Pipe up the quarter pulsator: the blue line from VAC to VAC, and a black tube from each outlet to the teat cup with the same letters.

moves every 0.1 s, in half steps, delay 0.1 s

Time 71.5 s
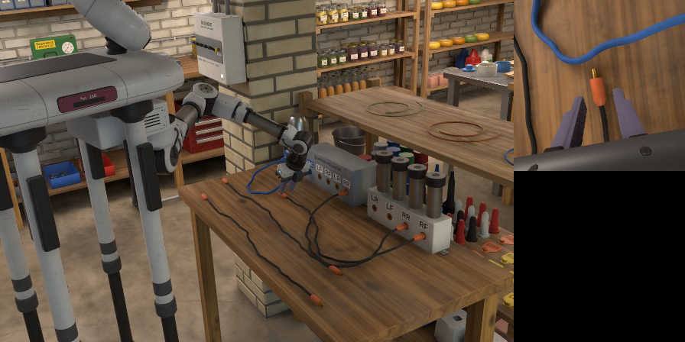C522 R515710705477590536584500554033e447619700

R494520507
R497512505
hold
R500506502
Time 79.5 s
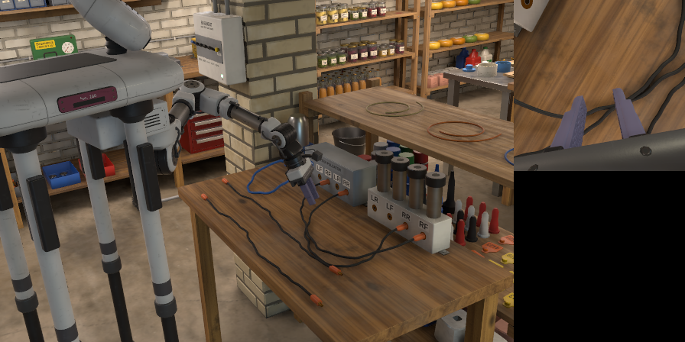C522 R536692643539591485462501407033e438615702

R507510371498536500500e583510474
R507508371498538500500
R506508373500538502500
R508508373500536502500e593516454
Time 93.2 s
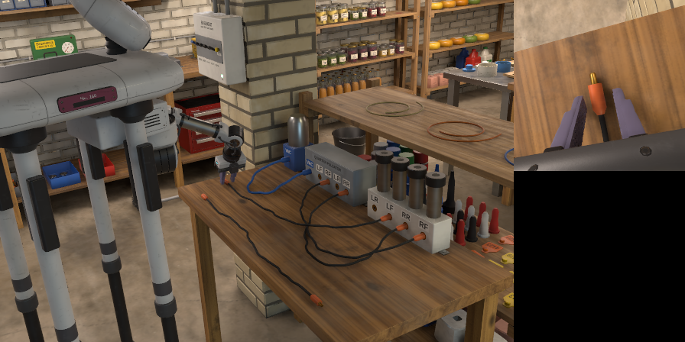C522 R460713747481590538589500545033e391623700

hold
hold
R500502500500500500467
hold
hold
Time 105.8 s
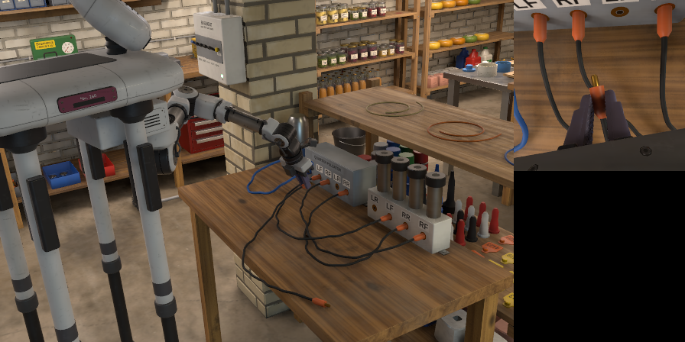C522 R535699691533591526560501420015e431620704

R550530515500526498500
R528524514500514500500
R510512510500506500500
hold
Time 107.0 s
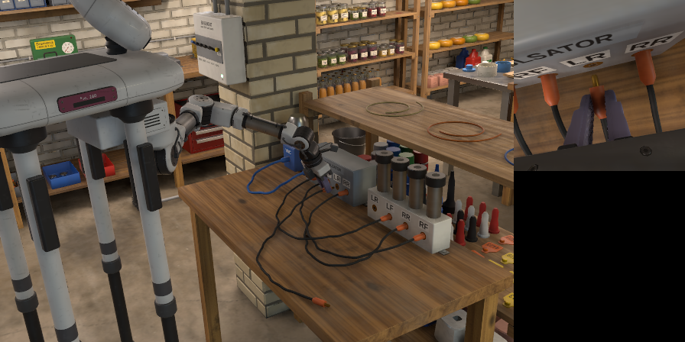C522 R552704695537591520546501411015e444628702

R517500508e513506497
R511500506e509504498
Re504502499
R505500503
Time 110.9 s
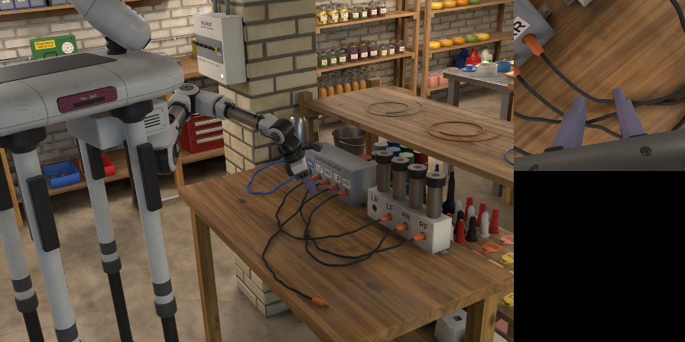C522 R536690657542591500497501400033e434617703

R485506374500524502500
R485508374500526502500
R487508375500526500500e576508477
R487506375498524500500e585504465
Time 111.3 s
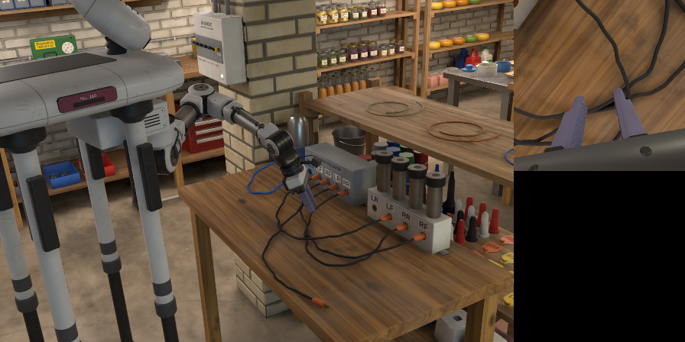C522 R533691630541591491478501402033e448618700

R487506375498524500500
R485508374500526500500
R485508374500526500500e594512442
R487506375500524500500e594508432
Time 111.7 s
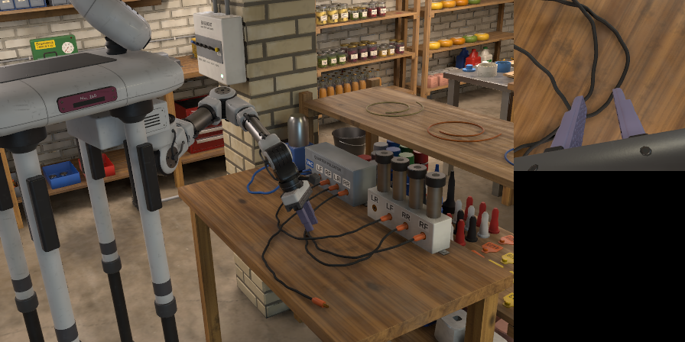C522 R529693602539591484460501408033e467620691

R487506375500524500500e589508427
R487506375500526500500e584514420
R487506377498526500500e578516412
R487506379498524500500e570514410
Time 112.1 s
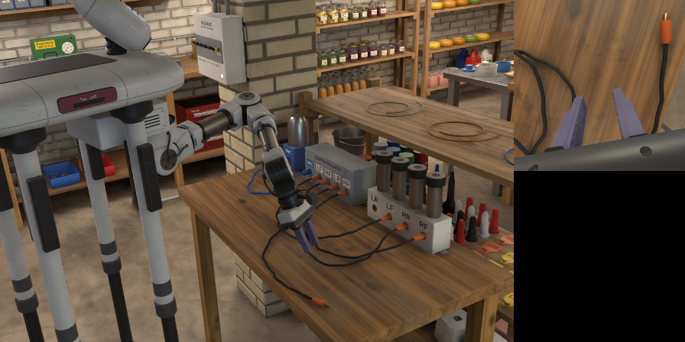C522 R526694574535591477443501418033e487622675

R488506389500522500500e559512412
R491506416500516500500e541508431
R495502446498510500500
R497500475498506500500
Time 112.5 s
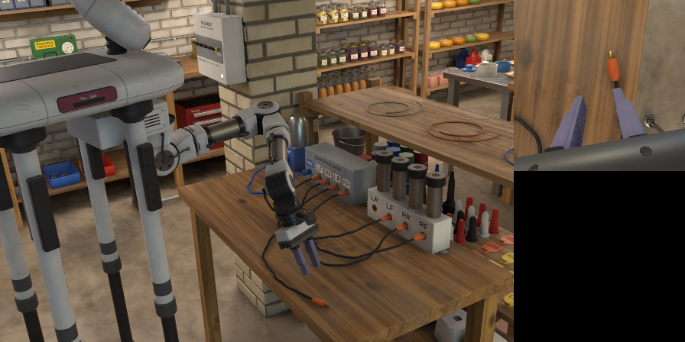C522 R523696551530591472431501427033e500625656

R499500494
hold
hold
R501510496
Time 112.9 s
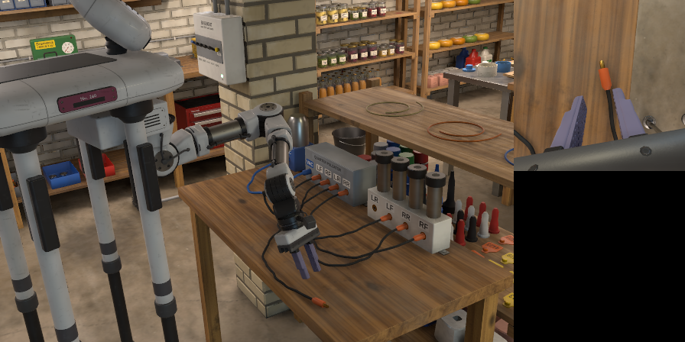C522 R523696547530591470429500429033e501625654

R504524493
R505540485
R508552479
R508556479e514532472
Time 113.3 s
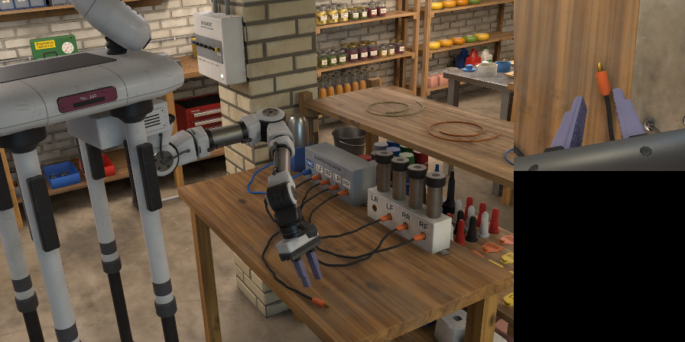C522 R524702545530591470429500429033e503629652

R508550481e512526474
R509540486e508520479
R508530489
R508516493
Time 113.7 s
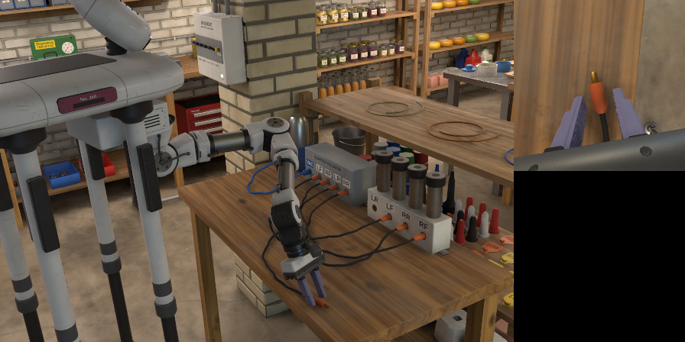C522 R526713541530591470429500429033e505635647

R503512496
hold
hold
R502508498500500500467
hold
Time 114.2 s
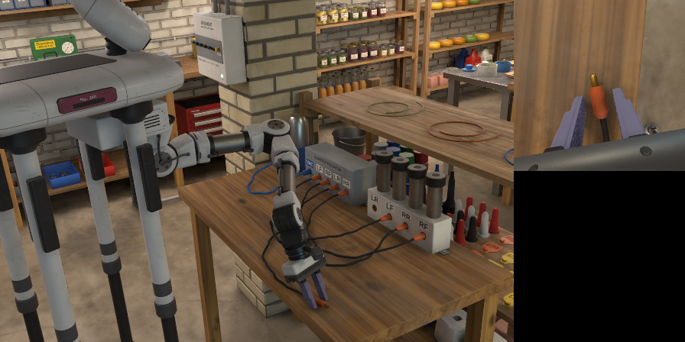C522 R526714541530591470429500429033e505637646

hold
hold
hold
hold
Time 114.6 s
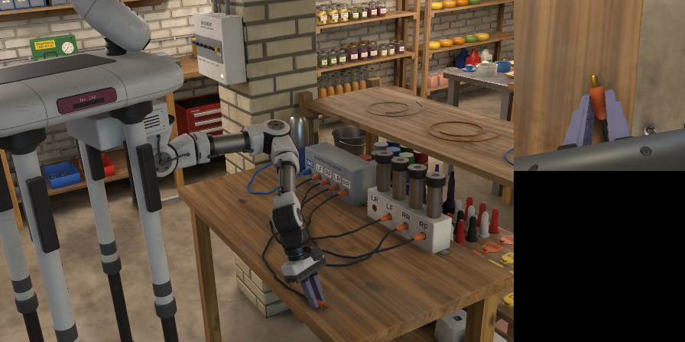C522 R526714540529591469429499430015e505637646

hold
hold
R506494511
R506476520
R502448527
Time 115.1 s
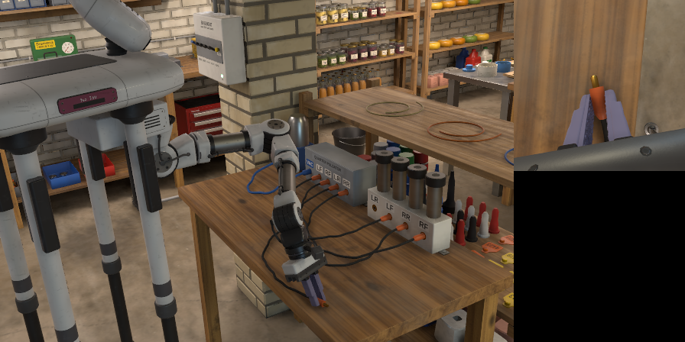C522 R527713541530591470429500429015e505636646

R504426540e481446543
R508426557502494500500
R516438571502486500500
R527464594500474500500
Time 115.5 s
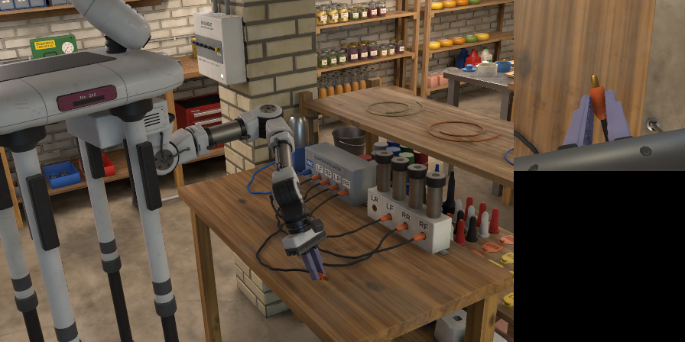C522 R528698552531591472432501427015e501627655

R537484614500462500500e449486575
R543498626500456500500e443486576
R546504630500454500500e443490568
R548504633500452500500e445496560
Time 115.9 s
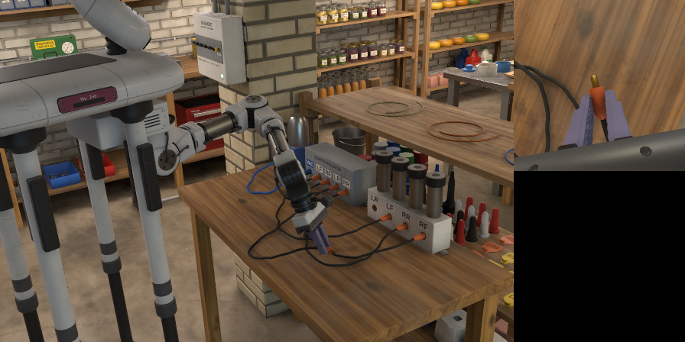C522 R537695577538591481455500411015e490623671

R548504633502452500500e448498552
R546506632502452500500e452498543
R546506632500452498500e453498539
R546504632500452498500e459500532
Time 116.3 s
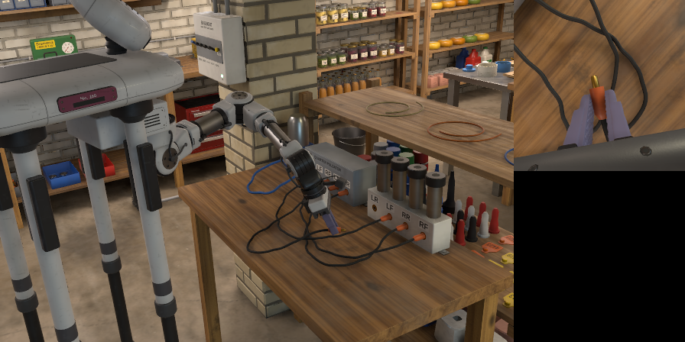C522 R547696606542591496490500401015e478622683

R546504630502452500500e468504524
R547508624502454500500e478506516
R550514615502456498500e490510508
R553524591502462498500e509518496
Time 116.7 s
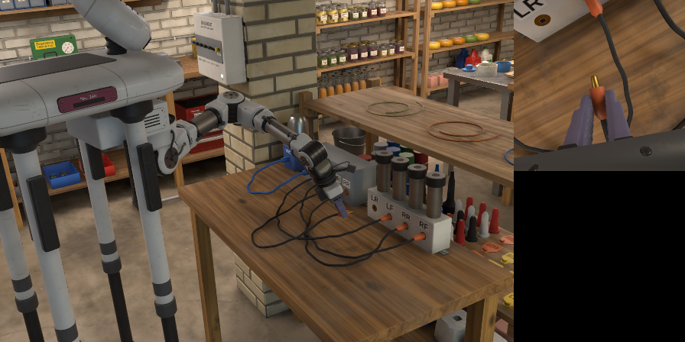C522 R558698634540591511525500403015e471623689

R552532562500470498500e523524486
R542530535500478498500
R527522518500486498500
R513510505
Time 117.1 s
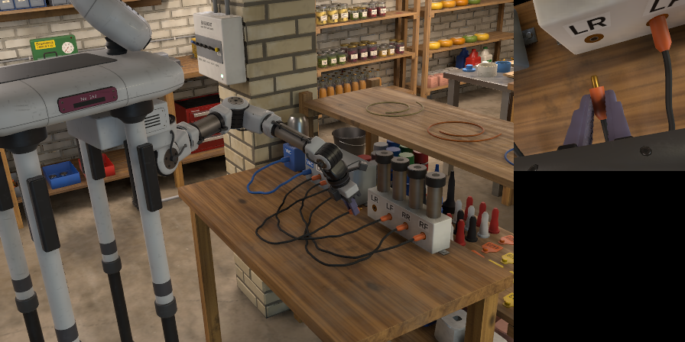C522 R568704646538591519545500410015e474628688

hold
R500500498
hold
R502500500
R510500500
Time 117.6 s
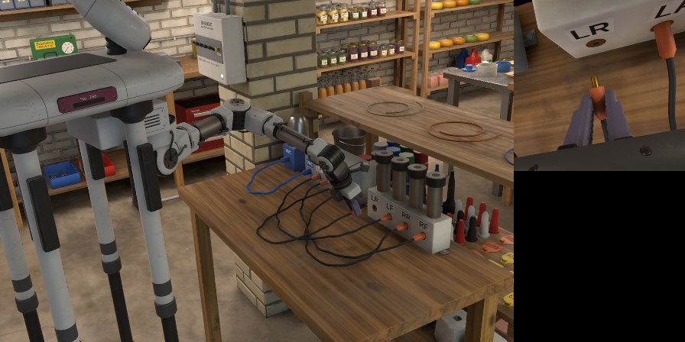C522 R569705647538590520546500411015e475629687

R522500501
R534500503
R540500506
R533500509
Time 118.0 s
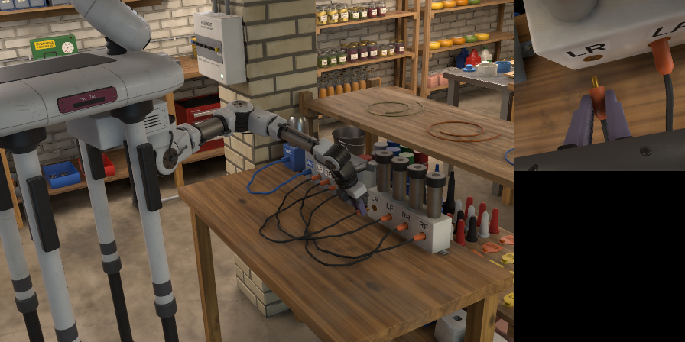C522 R574705647538591519546500411015e478630685

R525500509e513496488
R519500508e510498492
R513498507
hold
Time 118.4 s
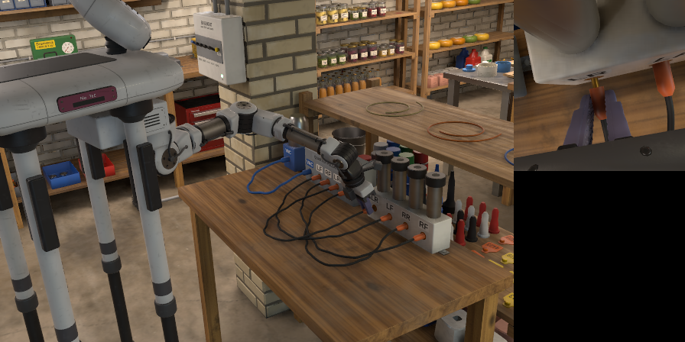C522 R579705649537591519546500411015e481631682

hold
hold
hold
R515500507503500496500
R524502511
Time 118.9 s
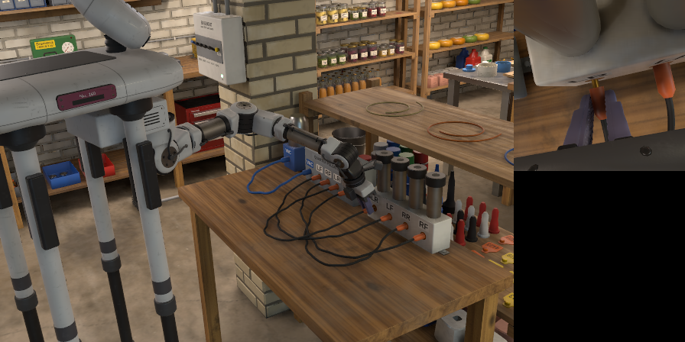C522 R579705649537591519546500411015e481631682

R526502512501500494500
R530502514
R530502514
hold
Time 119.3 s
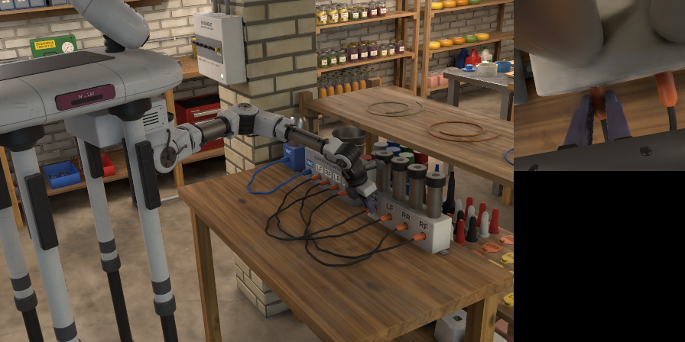C522 R581705650537591520546501411015e482632681

hold
R511500504501502496500
R502500500500502498500
R500500500
R500500498500500498518
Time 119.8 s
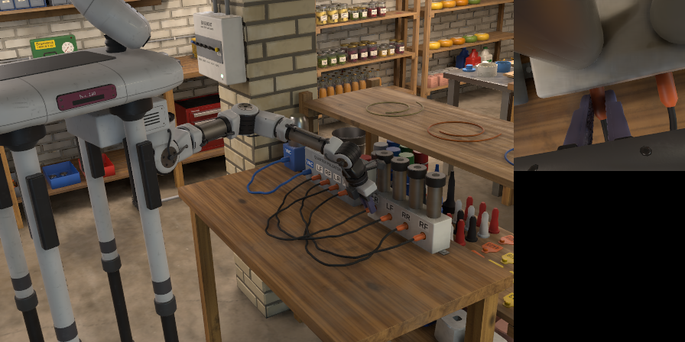C522 R581705650537591520546501411015e482632682

hold
hold
hold
hold
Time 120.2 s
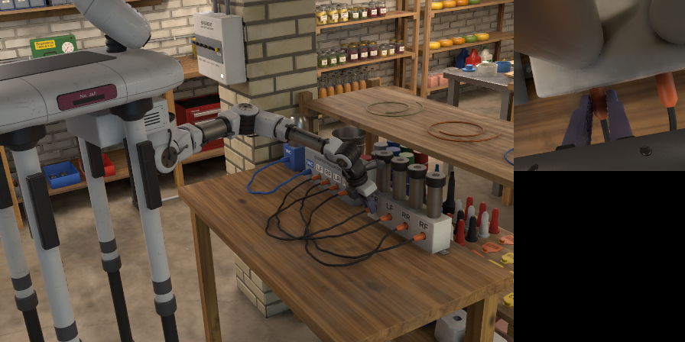C522 R581705650537591520546501411025e482632682

hold
R500500502
hold
hold
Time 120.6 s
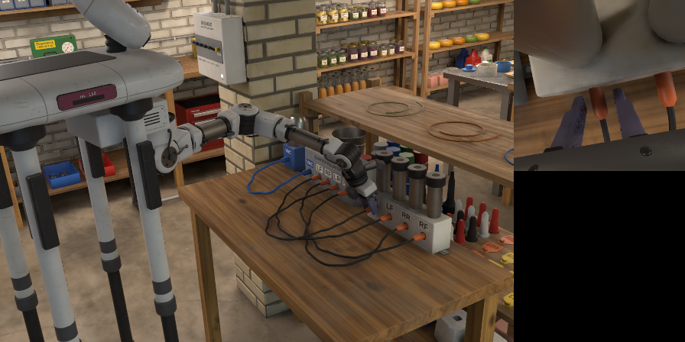C522 R581705650537591520546501411033e482632682

hold
R495488497
R489476494e493478505
R478460489
R463448482
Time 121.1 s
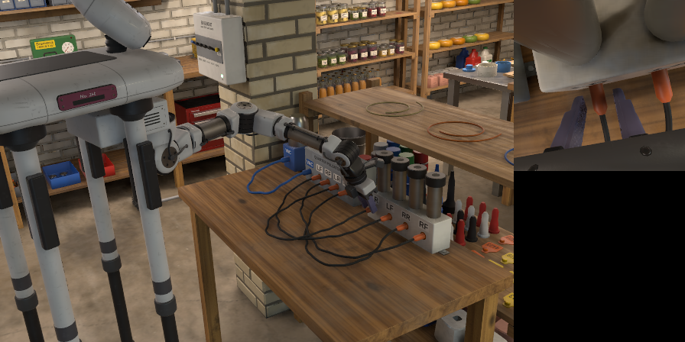C522 R580702649538591520546500411033e481630682

R443442472
R426444462500500500537e467456522
R421442459e465450519
R421436459e466452515
